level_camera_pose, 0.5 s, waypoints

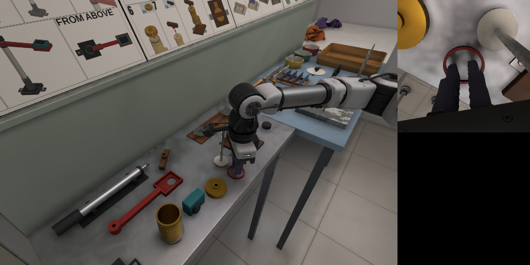R 102 479 422, 0 100 0, -13 0 99, 12. Camera 501, -1 63 77, 100 2 0
R525620355500600500487500599012

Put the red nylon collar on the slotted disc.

R525622355499600500488500599040
